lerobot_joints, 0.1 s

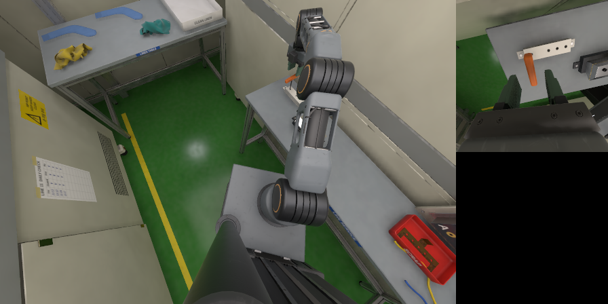R joints -3 55 50 -10 77 53, 667 4 145, -2 -17 -99, -74 -66 13, 45. Torso joints 516. Base. Camera -5 179 667, 35 8 -93, 22 -98 0
{"j1.pos": -3.3, "j2.pos": 55.0, "j3.pos": 49.5, "j4.pos": -9.7, "j5.pos": 77.4, "j6.pos": 53.1, "grip.pos": 48, "t1.pos": 515.6, "forward.pos": 0.0, "left.pos": 0.0, "turn_left.pos": 0.0}

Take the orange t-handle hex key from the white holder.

{"j1.pos": -3.4, "j2.pos": 54.8, "j3.pos": 50.9, "j4.pos": -10.2, "j5.pos": 75.9, "j6.pos": 53.6, "grip.pos": 48, "t1.pos": 515.5, "forward.pos": 0.0, "left.pos": 0.0, "turn_left.pos": 0.0}
